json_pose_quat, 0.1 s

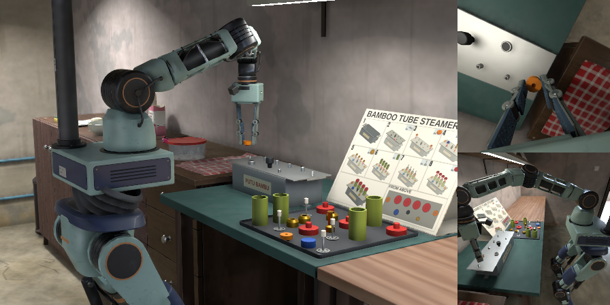R 586 298 942, 0 0 -100, -60 80 0, 30. Base. Camera -650 -1540 1283, 53 83 -17, 84 -54 -1
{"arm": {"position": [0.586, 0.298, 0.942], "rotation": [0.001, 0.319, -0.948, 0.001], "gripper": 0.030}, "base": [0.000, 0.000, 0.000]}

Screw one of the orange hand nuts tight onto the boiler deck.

{"arm": {"position": [0.588, 0.301, 0.929], "rotation": [-0.003, 0.318, -0.948, 0.000], "gripper": 0.024}}
